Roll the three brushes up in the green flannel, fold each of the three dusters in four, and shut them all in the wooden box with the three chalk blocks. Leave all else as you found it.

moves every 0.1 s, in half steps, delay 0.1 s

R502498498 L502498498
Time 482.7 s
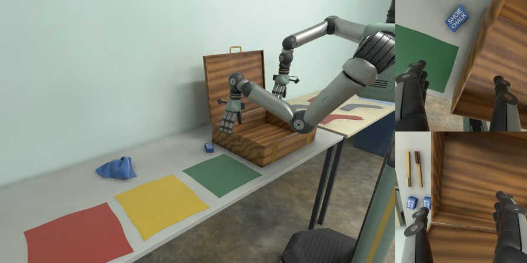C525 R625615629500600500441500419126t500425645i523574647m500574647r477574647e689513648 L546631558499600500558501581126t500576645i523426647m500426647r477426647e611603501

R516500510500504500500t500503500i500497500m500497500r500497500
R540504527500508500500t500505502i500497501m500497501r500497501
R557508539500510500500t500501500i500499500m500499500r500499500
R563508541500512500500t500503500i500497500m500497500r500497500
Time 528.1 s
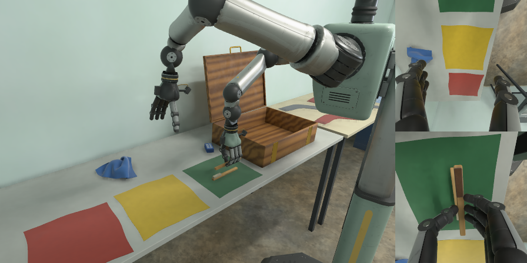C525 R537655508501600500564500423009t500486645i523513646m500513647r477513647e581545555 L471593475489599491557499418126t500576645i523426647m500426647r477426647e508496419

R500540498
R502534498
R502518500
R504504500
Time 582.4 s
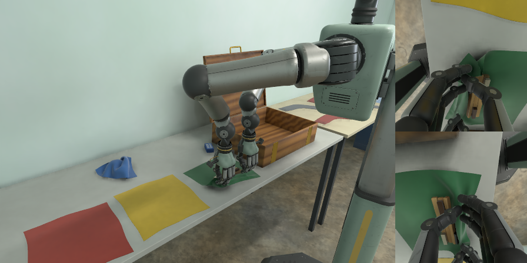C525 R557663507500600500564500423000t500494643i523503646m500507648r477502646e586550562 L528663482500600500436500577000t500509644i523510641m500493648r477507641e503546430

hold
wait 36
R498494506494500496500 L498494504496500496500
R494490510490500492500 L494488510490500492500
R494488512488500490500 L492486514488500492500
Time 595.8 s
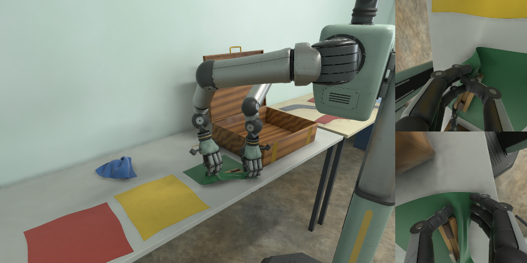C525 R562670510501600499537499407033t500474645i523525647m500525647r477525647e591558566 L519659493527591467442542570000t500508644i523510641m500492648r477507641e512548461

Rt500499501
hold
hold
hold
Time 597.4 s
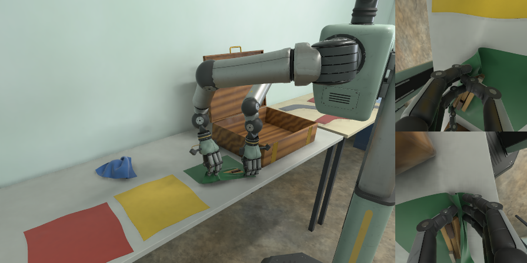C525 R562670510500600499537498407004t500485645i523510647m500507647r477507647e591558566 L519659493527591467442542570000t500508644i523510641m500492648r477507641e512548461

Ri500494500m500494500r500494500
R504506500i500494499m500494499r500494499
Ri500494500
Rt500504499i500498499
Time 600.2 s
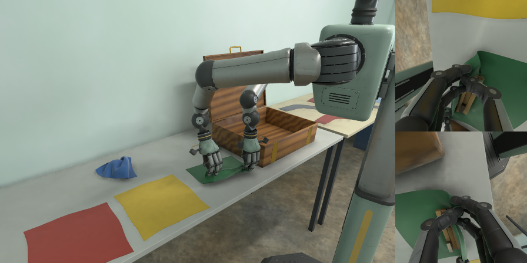C525 R561662512505600492543491410000t500495641i523490641m500509649r477489640e592553570 L519659493527591467442542570000t500508644i523510641m500492648r477507641e512548461

R488488512488488492500r500499500
R488490514488488492500
R488490516490490492500
R488494516490492492500
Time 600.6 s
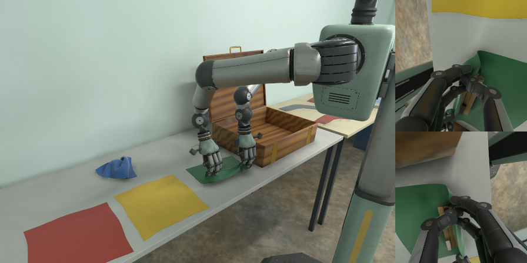C525 R559660515513598484550480416000t500495641i523490641m500509649r477488640e592551572 L519659493527591467442542570000t500508644i523510641m500492648r477507641e512548461

R488496516488494492500
R488498516488496492500
R486498516488496492500
R486500516488496492500
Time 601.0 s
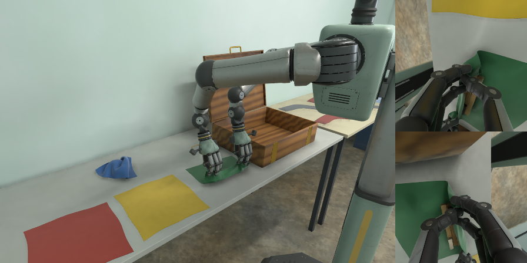C525 R555659519520595475552468421000t500495641i523490641m500509649r477488640e592550571 L519659493527591467442542570000t500508644i523510641m500492648r477507641e512548461

R486500518490496492500
R488500516490496492500
R488498516490496492500
R494498510
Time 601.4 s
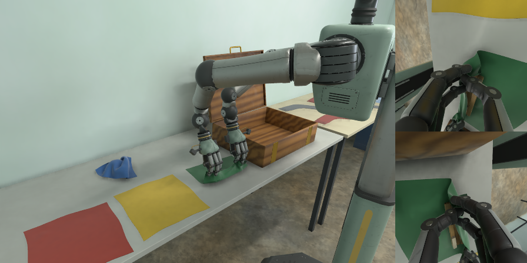C525 R553660522526592469552460425000t500495641i523490641m500509649r477488640e591551569 L519659493527591467442542570000t500508644i523510641m500492648r477507641e512548461

R498498502498500500500
hold
hold
hold
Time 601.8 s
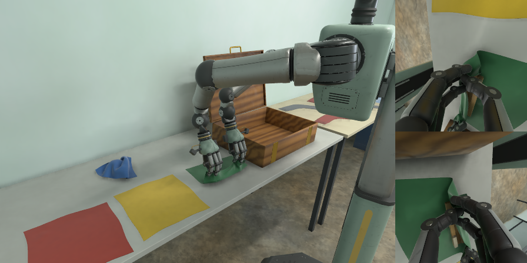C525 R552659522527591468552458426000t500495641i523490641m500509649r477488640e590551568 L519659493527591467442542570000t500508644i523510641m500492648r477507641e512547461

hold
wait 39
R500500502500498498500 L500500502500500498500
R496500506498496494500 L496502506498500498500
R494500506498496494500 L494502506496500498500
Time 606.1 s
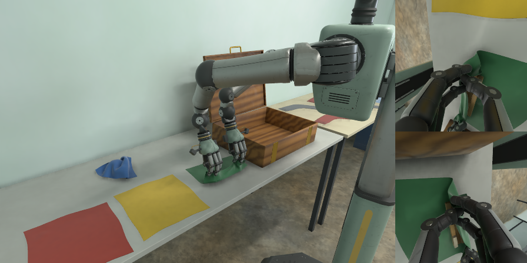C525 R551660523528590468552457426000t500495641i523490641m500509649r477488640e588551566 L519659494528590467443543570000t500508644i523510641m500492648r477507641e513548462

R496502504500496494500 L494500508
R496502506500496494500 L496500508498500498500
R496500504500496496500 L496500506496500498500
R496500504500496496500 L494502506496500498500
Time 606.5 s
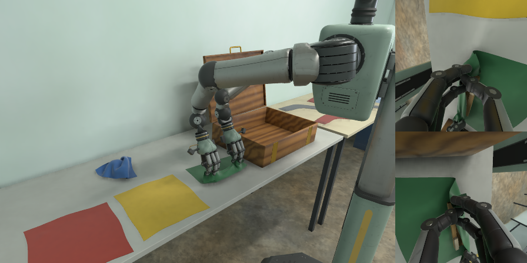C525 R550660524533589468552454428000t500496641i523490641m500509649r477488640e585551561 L517660496529589465443545569000t500508644i523510641m500492648r477507641e516550467

R496502506500496494500 L494502508498500498500
R496500504498496496500 L496502506498500498500
R498498502 L496502506498500498500
L494502506496500498500
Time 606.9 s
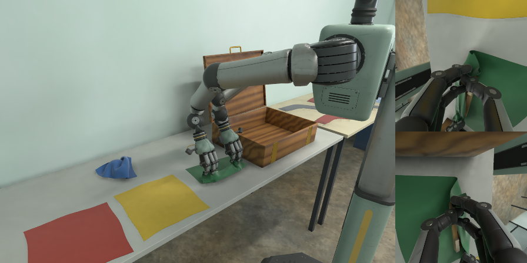C525 R548661525537587468553452430000t500496641i523490641m500509649r477488640e583552556 L515661497531588463444548568000t500508644i523510641m500492648r477507641e519551471

L498500506
hold
hold
hold
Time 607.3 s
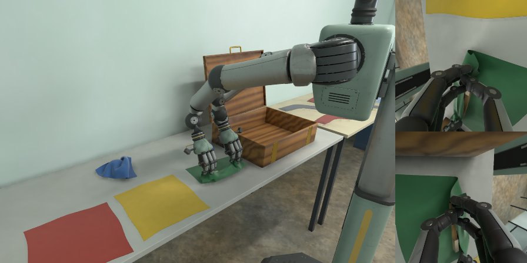C525 R548660526537587468553452430000t500496641i523490641m500509649r477488640e583552556 L514661499531587462444549567000t500508644i523510641m500492648r477507641e523554475

hold
hold
hold
L504496496
hold
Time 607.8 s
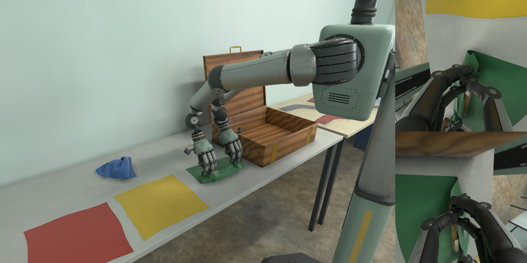C525 R548660525537587468553452430000t500496641i523490641m500509649r477488640e583552556 L514661499531587462444549567000t500508644i523510641m500492648r477507641e523554475

L504498496
hold
hold
hold
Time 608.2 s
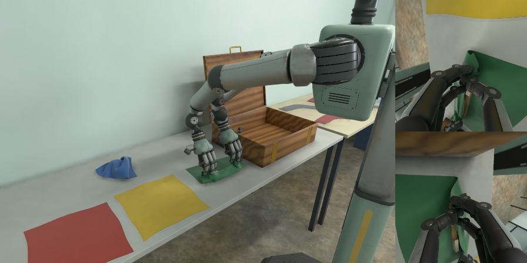C525 R548660525537587468553452430000t500496641i523490641m500509649r477488640e583552556 L514661498531587462444549567000t500508644i523510641m500492648r477507641e523553475

hold
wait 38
R500500500504500502500 L500498498504500502500
R496502502506500506500 L498500500506500504500
R492502502506500508500 L494500500508500506500
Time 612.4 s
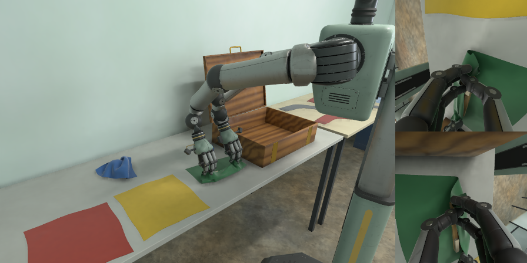C525 R548661526536588469553454429000t500496641i523490641m500509649r477488640e583552556 L514661499531588463444548568000t500508644i523510641m500492648r477507641e522553474

R492502504506500508500 L496502502508500506500
R494502502506502508500 L494500502508500506500
R494502504506502508500 L496500504508500506500
R496502504506500508500 L494502504508500508500
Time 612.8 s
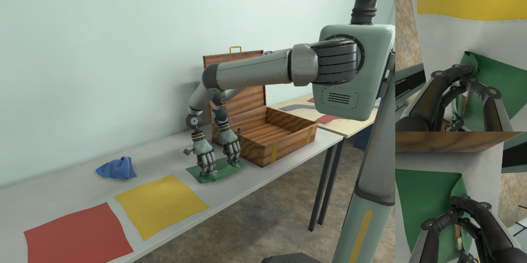C525 R545662527530592474556461427000t500496641i523490641m500509649r477488640e584551558 L512662500526591469442541571000t500508644i523510641m500492648r477507641e517551468

R494504502504500508500 L496504502506500506500
R496506500504500508500 L496504502506500506500
R496506502504500506500 L496504502506500506500
R496506502504502506500 L496504502506500506500
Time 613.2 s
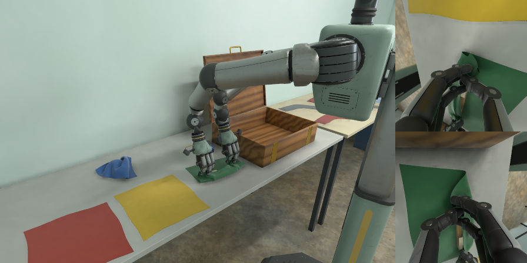C525 R544663527525594477558466426000t500496641i523490641m500509649r477488640e584551560 L510664500522594473440535572000t500508644i523510641m500492648r477507641e515550465

R496506500504502506500 L498506504506500504500
R498508502506500506500 L498506502506500504500
R500506502504500504500 L498504502506500504500
R500502500
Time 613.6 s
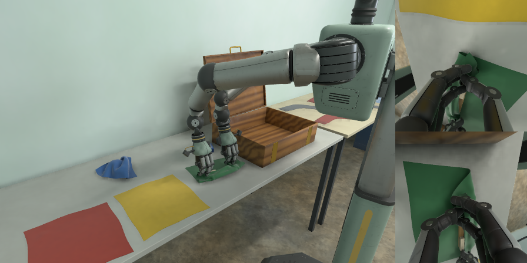C525 R543665528522595480558471424000t500496641i523490641m500509649r477488640e585552560 L509665501519596478439529574000t500508644i523510641m500492648r477508640e513550462

hold
hold
hold
hold
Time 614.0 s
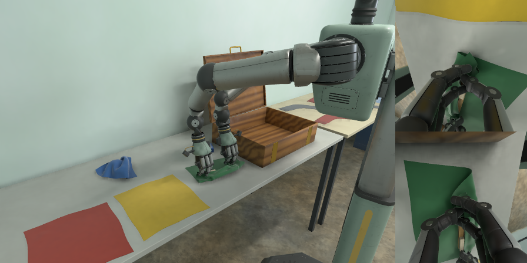C525 R542665528522595480558471424000t500496641i523490641m500509649r477488640e585552560 L509665502519596478439529574000t500508644i523510641m500492648r477510640e513550462

hold
hold
hold
hold
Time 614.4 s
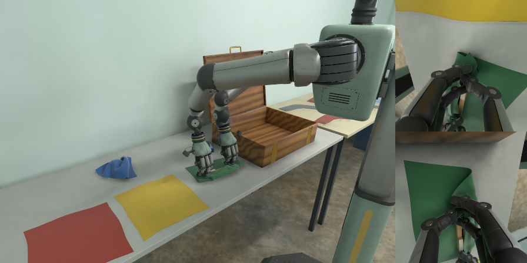C525 R542665528522596480558471424000t500496641i523490641m500509649r477488640e585552560 L509665502519596478439529574000t500508644i523510641m500492648r477510639e513550462

R502496500t500513493i500501501m500479491r500501501 L502498496t500480488i500501500m500518492r500496502
R502494502t500507497i500507502m500486493r500508503 L500496496t500487494i500494502m500512495r500492504
R502494502t500496502i500517505m500498496r500517505 L500494498t500500499i500483505m500501498r500487505
R502494502t500495504i500516505m500498497r500518505 L500494500t500501501i500484505m500501499r500486506
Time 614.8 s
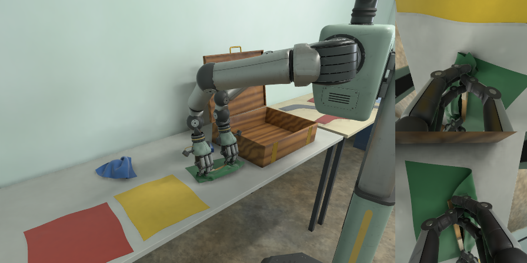C525 R542665528522596480558471424000t500496641i523493642m500509650r477492642e585552560 L509665501519596478439529574000t500508644i523507642m500492648r477506642e513550462

R500494502t500490505i500515504m500501497r500517504 L502494500t500506501i500483504m500498498r500485504
Ri500507502m500499498r500510502 L502494500t500504502i500493502m500500499r500492503
R502496500t500491502i500507501m500504498r500508501 L500494500t500507501i500493501m500496499r500493501
R502496500t500498500i500502500m500501499r500502500 Lt500502500i500498500m500498500r500497500
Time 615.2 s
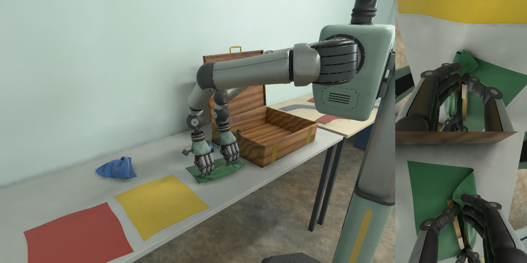C525 R542664528522595480558471424004t500488645i523509647m500510646r477509646e585551560 L508664502519596478439529574003t500511645i523491647m500491646r477491647e513549462

R502496502t500497499i500505500m500504500r500504500 L502496500t500504500i500495500m500495500r500495500
R502496502t500500499i500502500m500502501r500502500 L502496502t500501500i500499500m500499500r500498500
R500494502t500496500i500505500m500505501r500505500 L500494502t500504500i500496500m500496500r500496500
R498494504t500498500i500502500m500502501r500502500 L498494504t500501500i500499500m500499500r500499500
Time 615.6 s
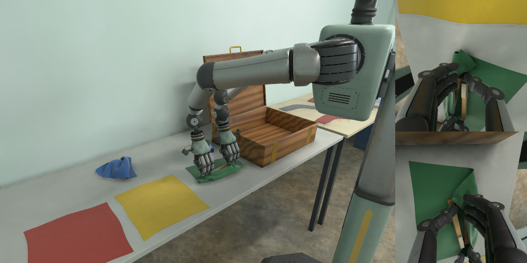C525 R541663529522595480558471424011t500485645i523514647m500513646r477514646e585551560 L508663502519596478439529574010t500515645i523487647m500487646r477487647e513549462

R496494506502498504500t500495500i500505500m500505500r500505500 L498494506502500502500t500504500i500495500m500495500r500495500
R496492508504498506500t500499500i500501500m500502500r500501500 L496492508504500506500t500501500i500499500m500499500r500499500
R494490510506498510500t500496500i500504500m500505500r500504500 L492490508508500508500t500504500i500496500m500496500r500496500
R492488512508498512500t500498500i500501500m500502500r500502500 L488488510510498510500t500501500i500499500m500499500r500499500
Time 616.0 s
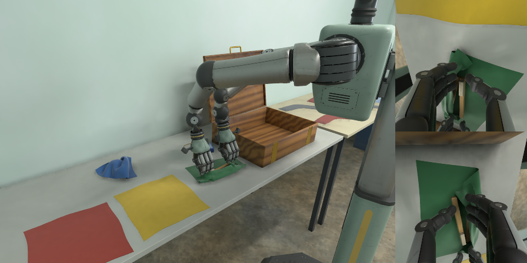C525 R540662530519596482560474424017t500482645i523517647m500517646r477517646e585549561 L507662504517597480439526575016t500517645i523484647m500484646r477484647e513548462

R492484514510498514500t500495500i500505500m500504500r500505500 L488484510510498510500t500505500i500496500m500496500r500496500
R490480512510498514500t500494500i500506500m500506500r500506500 L490480512510500510500t500501500i500499500m500499500r500499500
R494474510508498512500 L492476508512500510500t500504500i500496500m500496500r500496500
R496468506508500510500t500496500 L494470506512500510500t500506500i500494500m500494500r500494500
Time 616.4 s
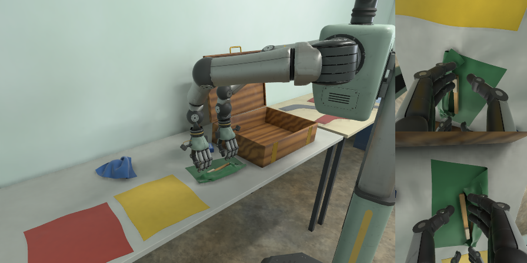C525 R537658533509599490563486424029t500476645i523523647m500523647r477523646e587545567 L503658507509599489437514576022t500520645i523481647m500481646r477481647e509544455

R498464506510500510500 L494464502510500510500
R500460502510500510500e498468508 L496460502510500510500
R502456502510500508500 L496458500510500508500
R502460502510500508500 L498460498510500508500
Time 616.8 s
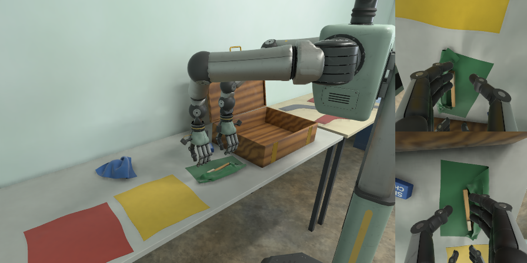C525 R536651534503600496564495423033t500474645i523524647m500524647r477524646e588540569 L502651507502600496436505577032t500525645i523476647m500476646r477476647e506540450

R502474502 L500472500
R502490500
L502498500500500500500
hold
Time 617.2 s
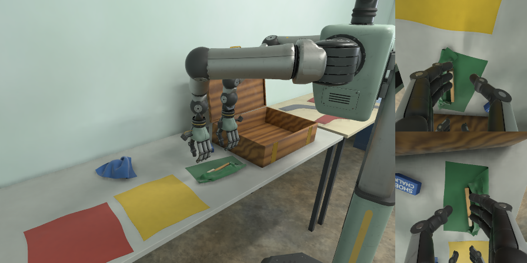C525 R536647535500600500564500423033t500474645i523524647m500524647r477524646e588535570 L502647507500600499436500577033t500526645i523476647m500476647r477476647e505536445

hold
hold
hold
L502498500
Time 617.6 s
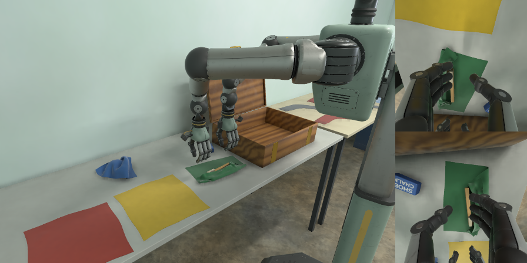C525 R536647535500600500564500423033t500474645i523524647m500524647r477524646e588535570 L502647507500600500436500577033t500526645i523476647m500476647r477476647e505536445

L500500500
hold
hold
hold
R510502488t500497500i500504500m500503500r500504500 L512502494t500503500i500497500m500497500r500497500
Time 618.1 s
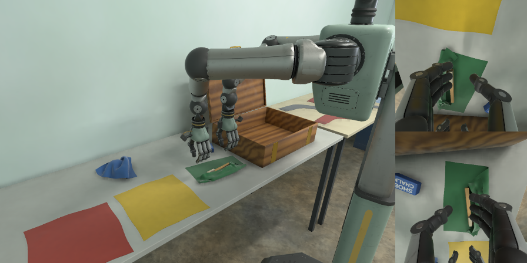C525 R536647535500600500564500423033t500474645i523524647m500524647r477524646e588535570 L501647507500600499436500577033t500526645i523476647m500476647r477476647e505536445

R516508478t500499500i500502500m500501500r500502500 L520506486t500501500i500499500m500499500r500499500
R518510472502500500500t500495500i500505500m500504500r500505500 L524506482t500504500i500496500m500496500r500496500
R516508474t500499500i500501500m500501500r500501500 L522506484t500501500i500499500m500499500r500499500
R518508474t500496500i500504500m500504500r500504500 L522508484t500504500i500496500m500496500r500496500
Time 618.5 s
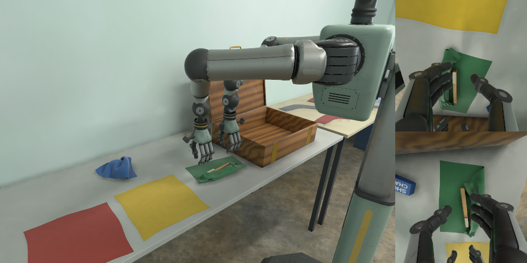C525 R539649530500600500564500423038t500472645i523527647m500527647r477527647e587537569 L505649504500600500436500577037t500528645i523473647m500473647r477473647e504537442

R518510474t500499500i500501500m500501500r500501500 L522508482t500501500i500499500m500499500r500499500
R518510474t500495500i500504500m500504500r500504500 L524508484t500504500i500496500m500496500r500496500
R518508474t500499500i500501500m500501500r500501500 L524508484t500501500i500500499m500499500r500499500
R518508474t500496500i500504500m500504500r500504500 L524508484502502500500t500504500i500496500m500496500r500496500
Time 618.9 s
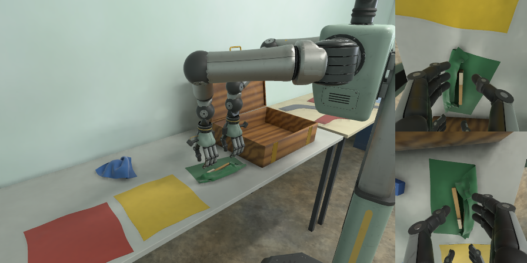C525 R542651524500600501564500423043t500469645i523530647m500530647r477530647e587539567 L509651501500600499436500577043t500531645i523470647m500470647r477471647e504539440

R518508476t500493500i500506500m500507500r500506500 L522506484t500507500i500494500m500494500r500494500
R512506486t500490500i500510500m500510500r500510500 L514504490t500510500i500490500m500491500r500490500
Rt500491500m500509500 L506500498t500510500i500491500m500491500r500491500
Ri500506500r500506500
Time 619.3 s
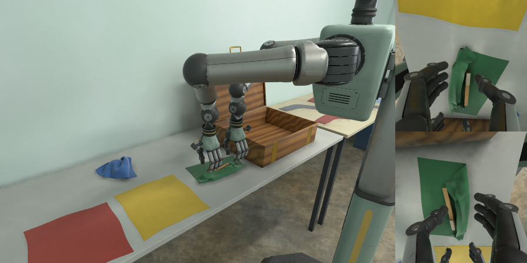C525 R544653520500600501564500423057t500462645i523537647m500537647r477537647e586541566 L512653498500600500436499577056t500537645i523464647m500464647r477464647e503540438

hold
hold
hold
Rt500502500i500498500m500498500r500498500 Lt500499500i500501500m500501500r500501500
R502502500t500503500i500499500m500499500 L502502500t500497500i500502500m500502500r500502500
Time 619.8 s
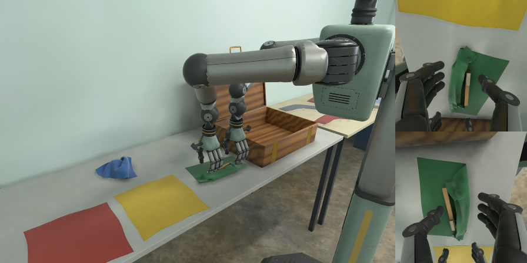C525 R544653520500600501564500423065t500458645i523541647m500541647r477541647e586541566 L512652498500600500437500577065t500542645i523460647m500459647r477460647e503540438

R502506502t500507499i500497500m500497500r500497500 L502508500t500499500i500501500m500501500r500501500
R502508502t500501500i500499500m500499500r500499500 L502510498t500497500i500501500m500502500r500501500
R502506502t500501500i500499500m500499500r500499500 L502510498t500499500i500501500r500501500
R502506500t500501500 L502510500t500498500m500501500
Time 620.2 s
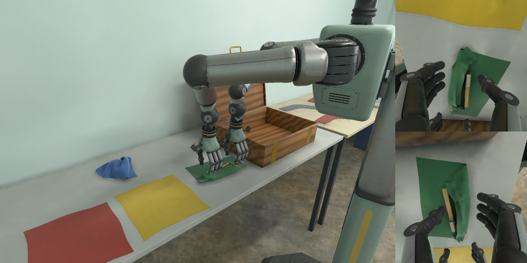C525 R544654521500600501564500423060t500462645i523539647m500539647r477539647e586542566 L512654498500600500437500577062t500541645i523461647m500461647r477461647e504540438

R502506500t500505500i500498500m500498500r500498500 L502510500t500494499i500504500m500503500r500503500
R502506500t500501500i500499500m500499500r500499500 L502510500500502500500t500500499i500500499m500501500r500501500
R502506502t500501500 L502510500t500499500i500501500r500501500
R504508502t500501500i500499500m500499500r500499500 L502508500t500499500i500501500m500501500r500501500
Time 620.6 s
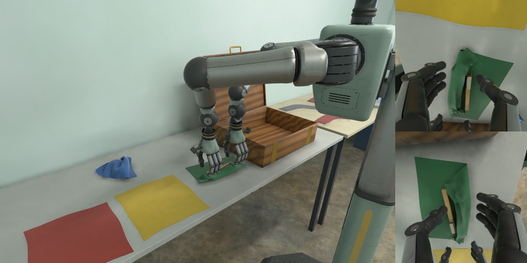C525 R544656521500600501564500423057t500464645i523538647m500538647r477538647e586543565 L512657498500600500437500578058t500538645i523462646m500463647r477462647e504542439

R504508502i500496500m500496500r500496500 L502508498t500495500i500503500m500502500r500503500
R502508502t500505500i500497500m500497500r500497500 L502510498t500499500i500502500r500502500
R502506500t500501500i500499500m500499500r500499500 L502510498i500501500m500501500r500501500
R502506500t500503500i500497500m500497500r500498500 L500510500500502500500t500499500
